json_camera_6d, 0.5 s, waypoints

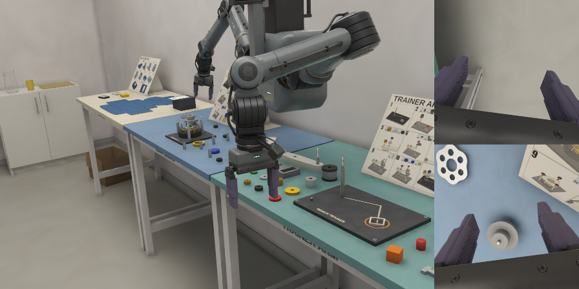R -76 -269 2405, -4 84 54, 94 22 -27, 76. L 86 123 1028, 7 95 29, -92 18 -35, 94. Base. Camera 601, -7 -95 -30
{"right": {"position": [-0.076, -0.269, 2.405], "rotation": [0.344, -0.498, 0.796, 0.938, 0.222, -0.267], "gripper": 0.076}, "left": {"position": [0.086, 0.123, 1.028], "rotation": [0.391, 0.244, -0.888, -0.918, 0.180, -0.354], "gripper": 0.094}, "base": [0.000, 0.000, 0.000]}

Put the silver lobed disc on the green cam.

{"right": {"position": [-0.141, -0.243, 2.508], "rotation": [-0.107, -0.765, 0.635, 0.980, 0.027, 0.199], "gripper": 0.094}, "left": {"position": [0.086, 0.123, 1.028], "rotation": [0.391, 0.244, -0.888, -0.918, 0.180, -0.354], "gripper": 0.094}, "base": [0.000, 0.000, 0.000]}
